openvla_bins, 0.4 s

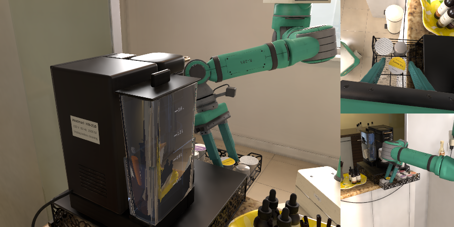R 164 144 873, 34 94 7, -63 28 -73, 72. Camera 490, -1 -94 -35

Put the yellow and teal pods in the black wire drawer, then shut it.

128 117 124 128 128 128 143
